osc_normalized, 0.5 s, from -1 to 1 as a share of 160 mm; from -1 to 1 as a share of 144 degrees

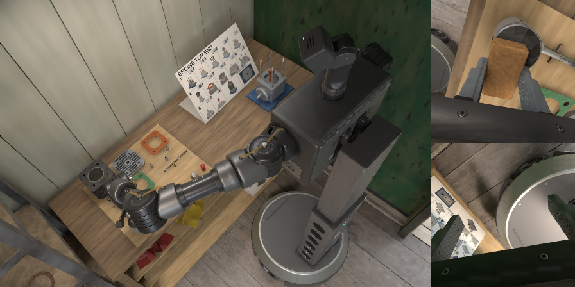R 107 -324 538, 0 0 -100, -97 26 0, 110. L 393 637 949, 0 1 -100, 97 26 0, 39. Base. Camera -280 655 2332, 44 -29 -85, -67 -74 -9

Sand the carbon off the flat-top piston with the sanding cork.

[0.000, 0.000, 0.000, 0.000, 0.000, 0.000, -1.00, -0.026, 0.096, -0.001, 0.000, 0.000, 0.000, 0.46, 0.000, 0.000, 0.000]
